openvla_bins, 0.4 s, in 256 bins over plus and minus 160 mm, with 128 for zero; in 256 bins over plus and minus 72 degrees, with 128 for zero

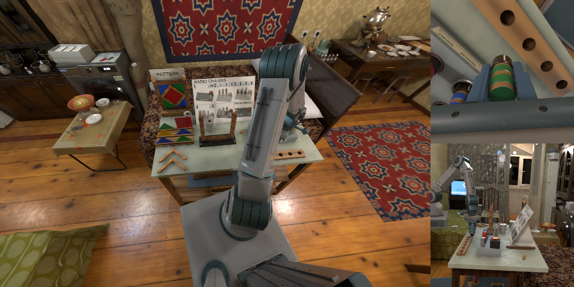R 360 -15 827, 0 59 81, -51 69 -50, 28. Base. Camera 766, 0 -59 -81

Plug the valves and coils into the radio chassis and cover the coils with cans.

114 112 132 128 95 83 0 128 128 128
